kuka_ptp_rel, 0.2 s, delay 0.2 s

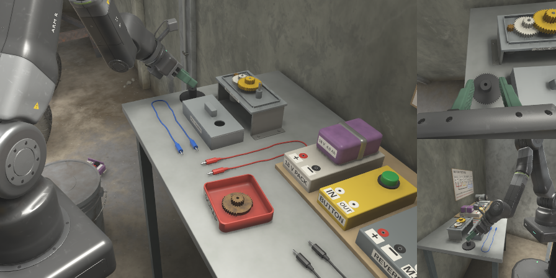R joints -27 46 105 -103 31 -41, 617 170 69, 68 -22 -70, -31 -95 0, 44. Torso joints 463. Base. Camera -48 -582 593, 57 57 -59, 71 -70 1

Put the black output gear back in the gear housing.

; hold
